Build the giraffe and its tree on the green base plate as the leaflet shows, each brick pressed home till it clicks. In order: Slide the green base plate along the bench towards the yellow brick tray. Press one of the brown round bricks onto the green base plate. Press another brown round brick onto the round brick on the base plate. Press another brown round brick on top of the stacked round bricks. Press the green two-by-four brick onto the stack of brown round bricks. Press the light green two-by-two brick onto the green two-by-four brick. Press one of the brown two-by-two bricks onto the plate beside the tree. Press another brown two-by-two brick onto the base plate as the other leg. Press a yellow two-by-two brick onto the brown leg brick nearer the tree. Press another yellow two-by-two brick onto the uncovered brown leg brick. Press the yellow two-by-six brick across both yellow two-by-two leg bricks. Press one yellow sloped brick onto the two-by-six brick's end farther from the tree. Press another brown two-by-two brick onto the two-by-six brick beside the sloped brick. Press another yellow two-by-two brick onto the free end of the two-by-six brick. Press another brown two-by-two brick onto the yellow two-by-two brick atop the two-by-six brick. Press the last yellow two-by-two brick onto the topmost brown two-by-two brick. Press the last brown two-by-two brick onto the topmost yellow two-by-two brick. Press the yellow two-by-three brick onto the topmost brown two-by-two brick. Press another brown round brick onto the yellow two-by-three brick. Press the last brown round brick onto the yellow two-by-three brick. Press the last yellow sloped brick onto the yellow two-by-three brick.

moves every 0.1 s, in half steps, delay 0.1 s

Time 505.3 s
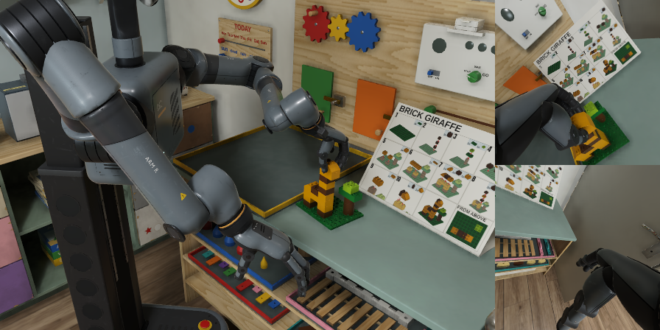C528 R512647417499600500599501489096t517487622i529606623m506607625r482607621e434529404 L560645526501600502415502448031t516478623i526430625m506430625r486458556e510601599

Lt500508500i501492500m500492500r500501504
Lt501511500i501489500m500490500r500501505
Lt501504500i500496500m500495500r500501505
L500490500t500502500i500499500m500498500r500501506
L500474500t500505500i500495500m500494500r500501505
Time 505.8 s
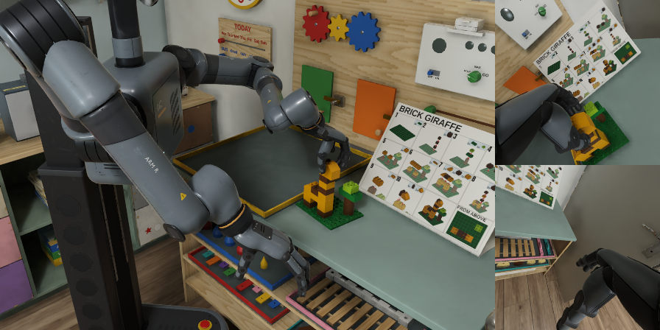C528 R512647417499600500599501489096t517487622i529606623m506607625r482607621e434529404 L560645526501600502415502448047t517485623i526422625m506422625r487459561e510601599

L497456501t500508500i501492500m500492500e507468500
L496442502r500500502e508442505
L488438504e504430512
L477444506499500502500e500434512
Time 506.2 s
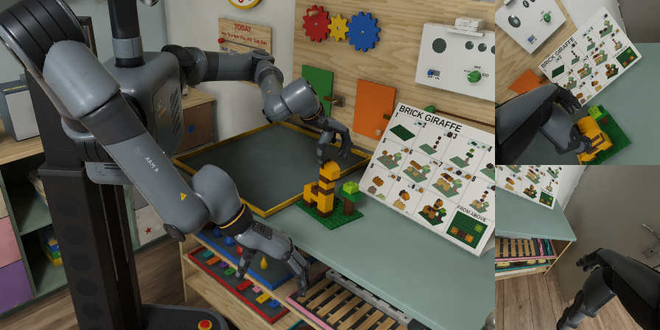C528 R512647417499600500599501489096t517487622i529606623m506607625r482607621e434530405 L560635526502600502415502448061t517492624i527415625m506415625r487460566e511591600

Re504498498 L465454510e489444517
L454460516499500502500e482456524
L447472516499500502500
L447480516
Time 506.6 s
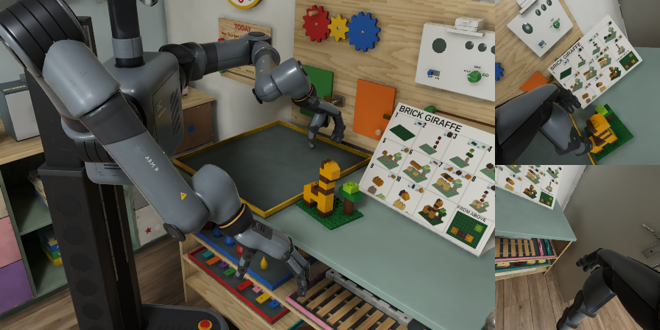C528 R512647417499600500599501489096t517487622i529606623m506607625r482607621e434529404 L551626529501600501415501448062t517492623i527414625m506414625r487460566e508581605

L458486513499500502500e486516517
L473492509e494552506
L487496506e499558497
L496500502501500503500
